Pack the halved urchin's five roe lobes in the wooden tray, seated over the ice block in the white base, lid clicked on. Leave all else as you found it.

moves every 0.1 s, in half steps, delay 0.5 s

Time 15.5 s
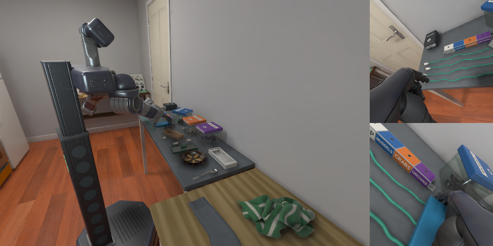C522 R452635581501600501583499556096t515477617i521617618m504617620r488617616l471607601e456580490 L376584602500600500444500417072t515512623i515395624m506456575r490460566l478461560e324591546

hold
hold
R505484492500498502500
R511466485500496502500
R524450468500490502500t498501500i500490504m500493502r500497501
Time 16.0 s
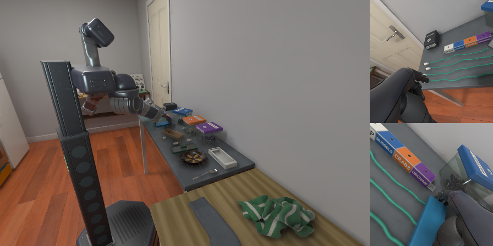C522 R452635581501600501583499556096t515478617i521617618m504617620r488617616l471607601e456580490 L376584602500600500444500417072t515512623i515395624m506456575r490460566l478461560e324591546

R540442449500484500500
R553440436500480500500
R560440428500478500500e581516440
R560440426500476500500e577510436
R560442426498476500500e567508435
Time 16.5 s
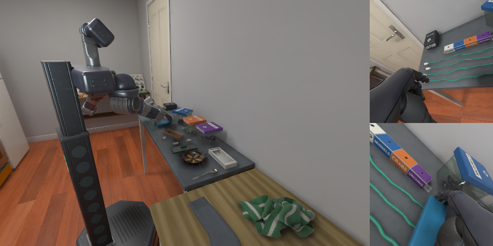C522 R455629577500600500581500559096t515477617i521617618m504617620r488617616l471607601e463581487 L376584602500600500444500417072t515512623i515395624m506456575r490460566l478461560e324591546

R560442426498476500500e557506434 L498498498
R562442424500476500500e551502434
R562442424500478500500e547498433
R562444426498478500500e543494435
R560442426498476500500e539490437
